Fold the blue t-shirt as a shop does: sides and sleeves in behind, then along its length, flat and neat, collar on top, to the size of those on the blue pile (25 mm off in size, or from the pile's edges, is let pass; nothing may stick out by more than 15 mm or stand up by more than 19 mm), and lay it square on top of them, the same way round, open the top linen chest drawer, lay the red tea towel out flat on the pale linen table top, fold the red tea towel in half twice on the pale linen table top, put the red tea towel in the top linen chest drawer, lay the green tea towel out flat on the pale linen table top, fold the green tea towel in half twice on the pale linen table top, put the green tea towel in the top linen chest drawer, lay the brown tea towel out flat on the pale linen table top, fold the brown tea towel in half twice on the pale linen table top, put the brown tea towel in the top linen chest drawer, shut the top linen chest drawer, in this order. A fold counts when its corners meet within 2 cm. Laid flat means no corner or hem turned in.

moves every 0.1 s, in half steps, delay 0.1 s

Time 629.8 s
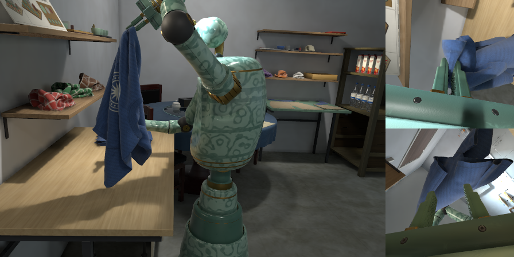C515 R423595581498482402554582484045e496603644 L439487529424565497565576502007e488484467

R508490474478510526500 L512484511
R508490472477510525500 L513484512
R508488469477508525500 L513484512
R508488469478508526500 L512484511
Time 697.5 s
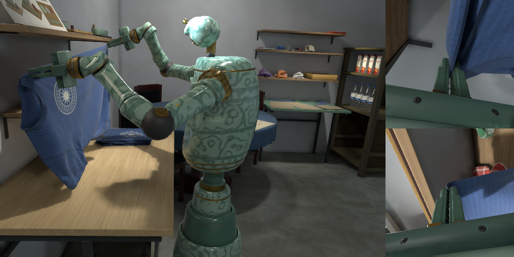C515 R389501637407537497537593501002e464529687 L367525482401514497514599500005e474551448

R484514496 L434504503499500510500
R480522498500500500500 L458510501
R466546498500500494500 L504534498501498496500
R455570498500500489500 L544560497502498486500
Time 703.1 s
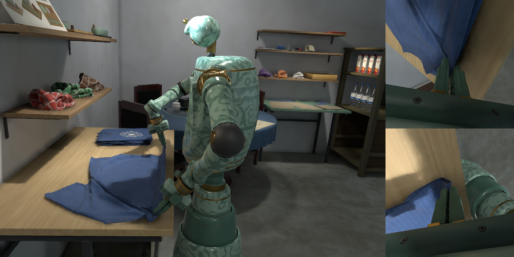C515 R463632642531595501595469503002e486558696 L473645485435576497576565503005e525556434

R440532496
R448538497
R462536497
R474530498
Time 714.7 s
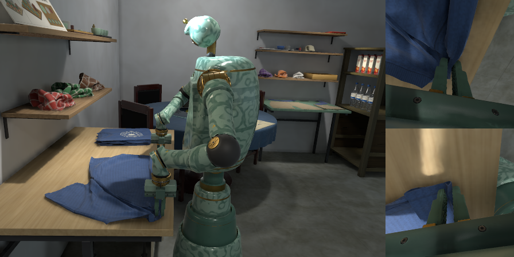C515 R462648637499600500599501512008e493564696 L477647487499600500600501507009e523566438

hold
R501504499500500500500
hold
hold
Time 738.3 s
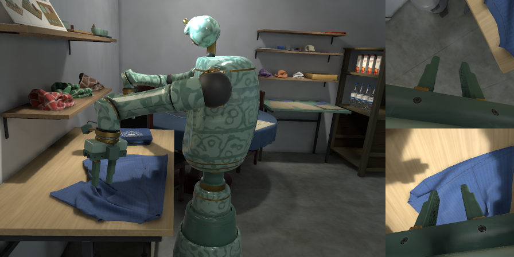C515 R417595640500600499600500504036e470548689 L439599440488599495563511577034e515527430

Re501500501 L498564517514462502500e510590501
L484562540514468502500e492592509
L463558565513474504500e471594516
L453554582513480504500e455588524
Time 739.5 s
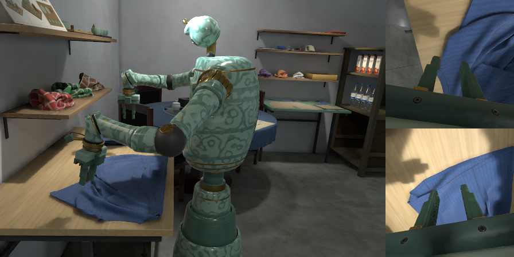C515 R417596640500600500600500504036e470548689 L409616488477597504535505594034e482562447

L458470562493504510500e447488533
L467472552493504510500e458488527
L476476540495502509500e468490522
L482482527497502506500e476492516
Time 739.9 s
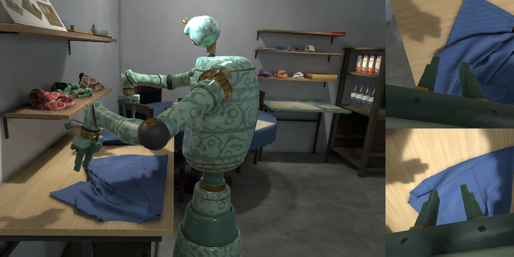C515 R417595640500600500600500504036e470548689 L401610500471596500537512592034e472560454

L489488514499502504500e486494509
L497496506
hold
hold
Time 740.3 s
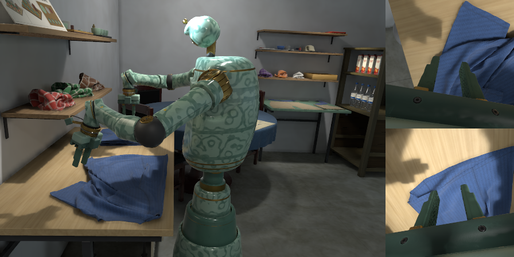C515 R417595640500600500600500504036e470548689 L399609502469595499537513592034e471559455

hold
R485510483499514504500 L492508506501496501503
R468520467495528509500 L482518510503492503500
R462524459493534510500 L476524513503490503500
R461524460492534512503 L476522513503490503500
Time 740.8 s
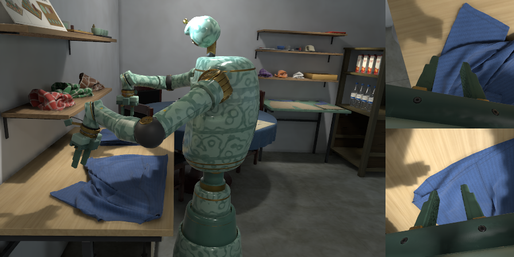C515 R413598636496600498600503491036e466551686 L397611503468595499534512593037e469561458

R462524461492534512500 L479522513504490504500
R464526463492534512500 L481522512504490504500
R465526464493534513500 L479522513504490504500
R464526466493534513500 L478522512503490503500
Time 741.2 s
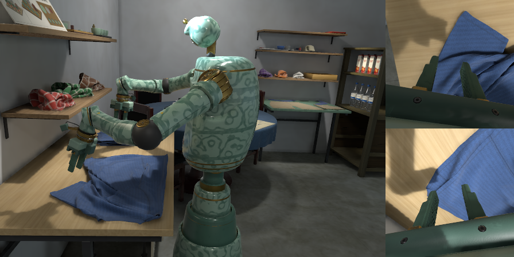C515 R405604628488599495594510466039e463555680 L392616506466594499526510596037e467564462

R465526467492534512500 L479522513503490503500
R465528470492534512503 L479520513504490504503
R465528470492534512500 L479520513504490504500
R465530470490532510500 L478522512504490504500
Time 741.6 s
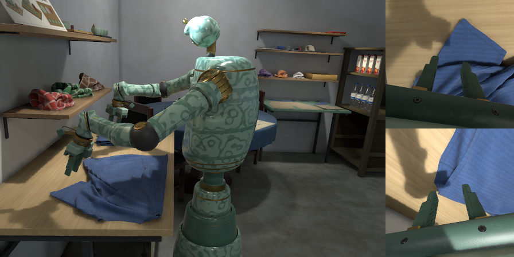C515 R397610621478597494581515444042e460560675 L387621509464593499519508598040e464567467

R467530471490528507500 L478524512504490504500
R468532473489526506500 L478522515504490504500
R468532473489526506500 L479522513504490504500
R468532473489526506500 L479522513504490504500
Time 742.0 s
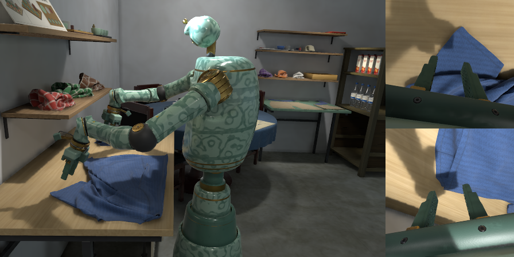C515 R390617615472596493567514427042e458565668 L382626511462593499511505599040e462569472

R470532474489526506500 L478522512504490504500
R468534475486528506500 L476522513503490503500
R467534477486528506500 L478522515503490503500
R468536478489526506500 L479520513503490506503
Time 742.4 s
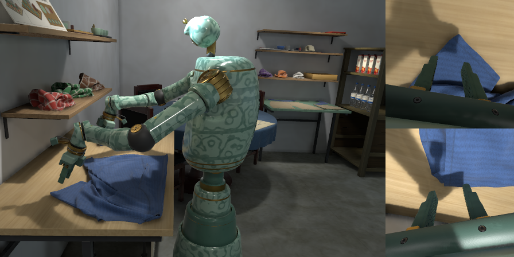C515 R383625610467594490551509414042e456570661 L377632514460592499504503600040e460571479

R470536477489526506500 L479520513504490504500
R471536478489526506500 L482520510504490504500
R471538481489526506500 L487512507
R473536485489524506500
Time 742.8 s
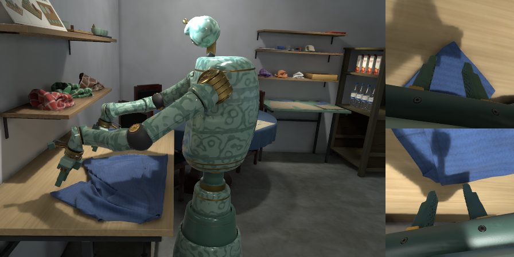C515 R377633605462592490533503406042e455574652 L373636516458591499496500600043e458572484

R484520491493516504500
hold
hold
hold
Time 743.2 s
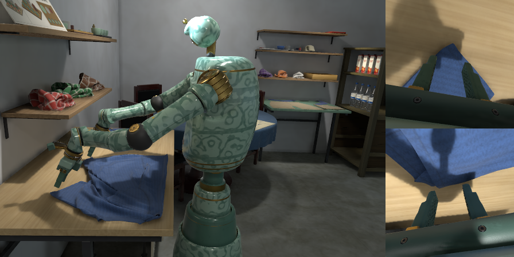C515 R374637604459591490524500403042e455575650 L373636517458591499496500600043e458572484

R500500500
hold
R496508499 L497508500
R490522496 L493524502
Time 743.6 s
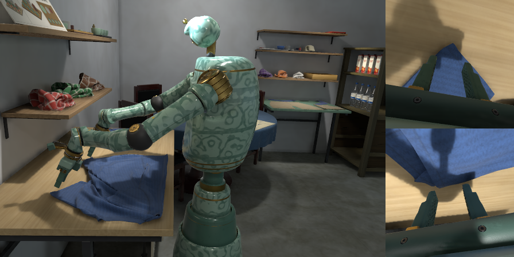C515 R373637604459591490524500403042e455575649 L372637517458591499496500600043e458573485

R486532495 L489536503
R483536495 L489540503
R487528496 L492530503
hold
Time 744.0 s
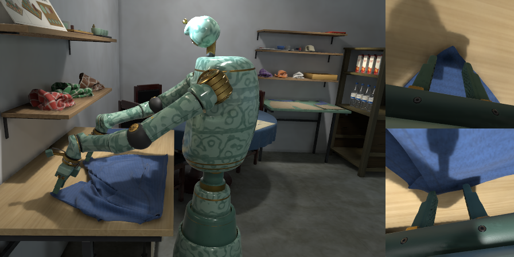C515 R370645603460591490524500403042e454576642 L370645517458591499496500600043e457574491

R500500500
hold
hold
R500512500 L500510500
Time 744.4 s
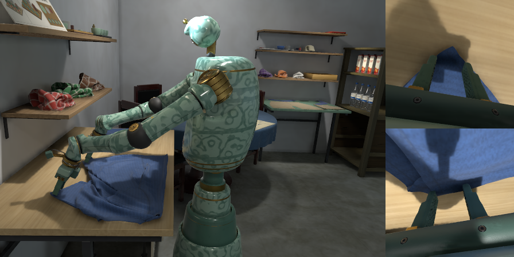C515 R370645603459591490524500403042e454576642 L370645517458591499497500600043e457574492

R500524500 L500518500
R501522499 L501518501
R501512499 L501512501
R503510500 L501506499500500500497
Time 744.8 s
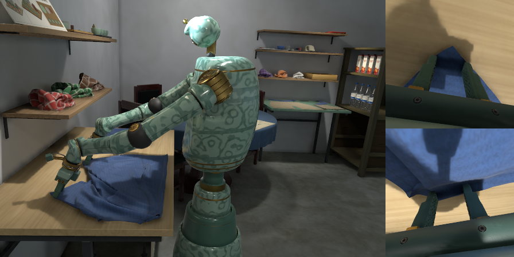C515 R370648602459591490524500403043e454576640 L370648517457590499496500600043e457574494

R501510501499500499497 L500506500500500500509
R501510501499500499509
R503510500499500499490
hold
hold
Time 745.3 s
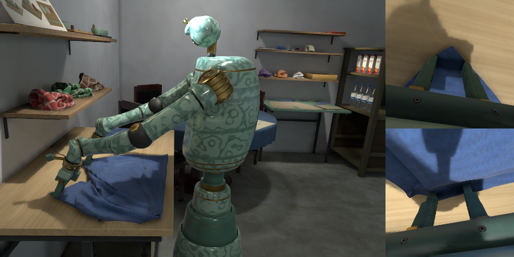C515 R370648603458590490525500403043e454576640 L370648517457590498496500600042e457574494

hold
R501510499499500499509
hold
hold
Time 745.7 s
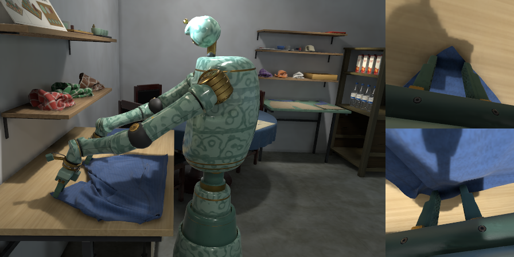C515 R370648602458590490525500403041e454576640 L370648517457590498496500600042e457574494

hold
R501510501500500497495 L501506499500500497495
hold
hold
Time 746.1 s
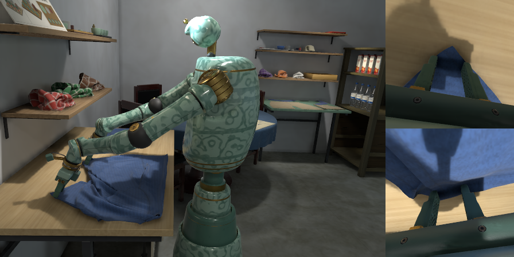C515 R370648603459590490525501403037e454576640 L370648517458591498496500600037e457574494

L500506500500500500497
hold
hold
R503510500499500499495 L500506500501500499497
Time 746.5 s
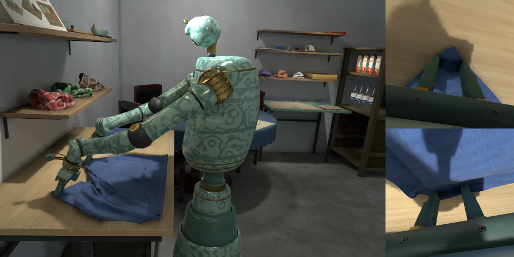C515 R370648603459590490525501403037e454576640 L370648517457590498496500600035e457574494

hold
L500506500500500500497
hold
hold
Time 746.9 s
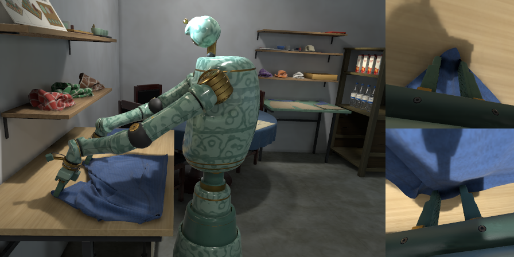C515 R370648603458590490525501403032e454576640 L370648517457590498496500600029e457574494

R503510500499500499494 L500506500501500499497
hold
hold
R501510499500500497495 L501506499500500500495
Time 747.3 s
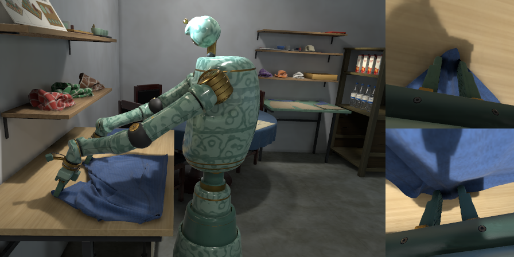C515 R370648603458590490525500403026e454576640 L370648517458591499496500600026e457574494

hold
R503510497499500499497 L500506500500500500497
hold
hold
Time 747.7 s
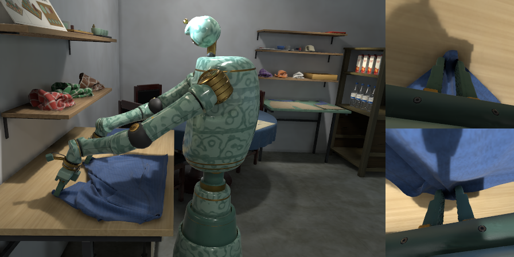C515 R370648603458590490524500403019e454576640 L370648517457590498496500600019e457574494

R503510500500500497497 L501506499500500497497
R503510500500500497497
R503510497499500499497
L501506499500500500500
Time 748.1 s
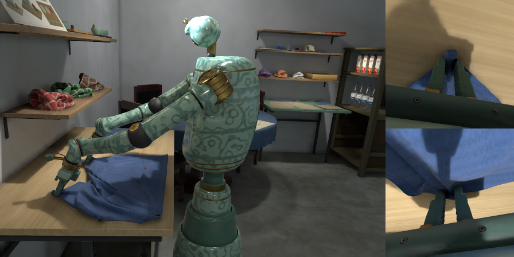C515 R370648603458590490524501403014e454576640 L370648517458591499496500600016e457574494

hold
hold
R503510500500500497496 L500506500500500500494
hold
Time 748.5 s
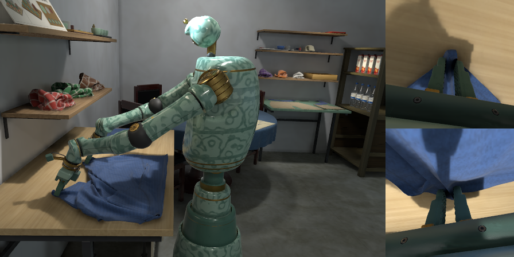C515 R370648603458590490524500403011e454576640 L370648517457590499496500600015e457574494

hold
L501506499
R504510498499500499497 L501506499500500497497
hold
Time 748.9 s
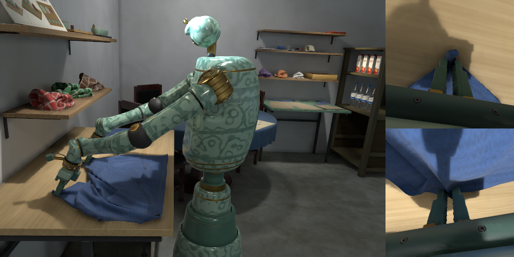C515 R370648603458590490524500403007e454576640 L370648517457590499496500600006e457574494

hold
R501510499500500497495 L501506499500500500495
hold
hold
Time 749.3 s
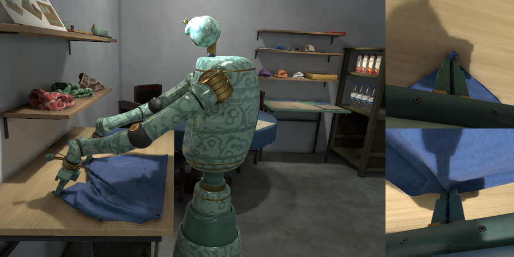C515 R370648603459591490524500403002e454576640 L370648517457590499497500600003e457574494

hold
R503510500
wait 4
R503496506 L497492497
R502484513 L491480495
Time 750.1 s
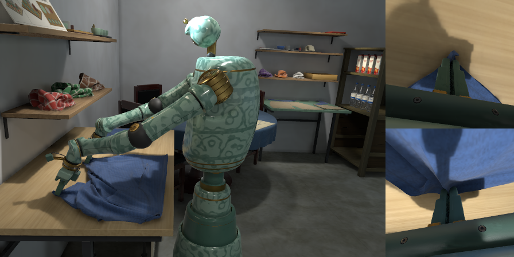C515 R370648603459591490524500403002e454576641 L370647517458591499497500600003e457574494

R500478517 L486474492
R501478520 L486476492
R499484521499504501500 L483484489499500504500
R498490526500508503500 L478490488499500507500
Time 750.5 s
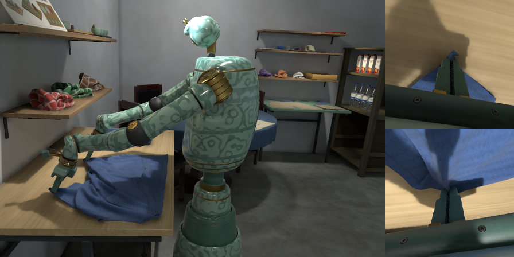C515 R370644607459591490523500403002e454576645 L366643515457590498496500600003e455572494

R501494528500510503500 L477494486499500510500
R501496534500512503500 L474494484500500511500
R500496535499512501500e503494523 L473496482500500511500
R498496540499510501500 L470496482500500511500
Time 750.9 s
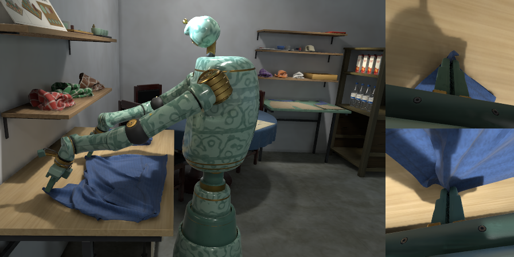C515 R370643614457590493515500401002e456576650 L361642512451587498497500600003e454570496

R498496542500510503500 L468498481499500510500
R501500542500510503500 L470496480500500508500
R499498527 L480496486500498506500
R500500511500502500500
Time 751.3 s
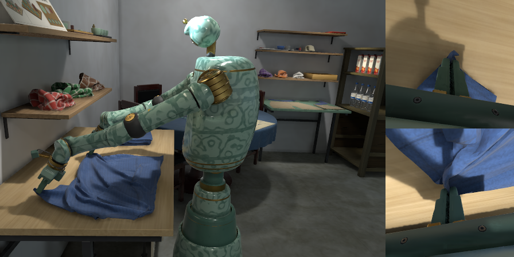C515 R369642621455589495509499400002e457575655 L355642508446584499497499600003e451566504

L500500500499500501500
hold
hold
hold
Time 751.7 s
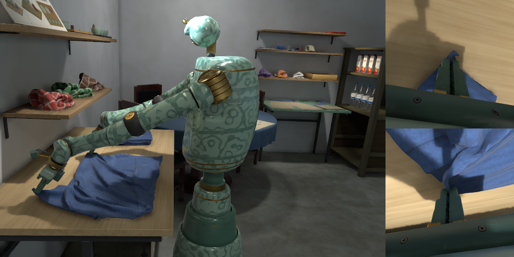C515 R369642622455589496509500400002e457575654 L355642508445584498497500600003e451566504

hold
R501498499
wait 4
R500498500500500500510 L501498499500500500510
R500498500500500500509 L501498499500500500508
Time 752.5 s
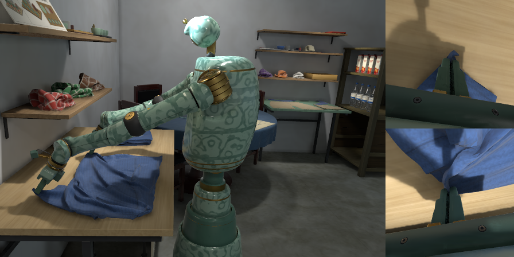C515 R369642621455589495509500400002e457575655 L355642508445584498497500600003e451567504

hold
hold
R501500499500500500511 L501500501500500500511
hold
